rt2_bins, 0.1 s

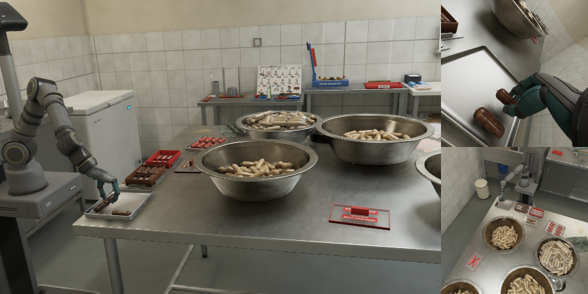R 509 -142 907, -1 0 -100, 100 1 -1, 17, tips 13 23 105, 18 53 106, 3 54 105. Base. Camera 1177 -1162 1433, -25 92 -30, 97 25 -6

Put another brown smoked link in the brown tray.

0 128 149 132 127 136 128 247 128 128 128 128 128 128 128 128 128 128 128 128
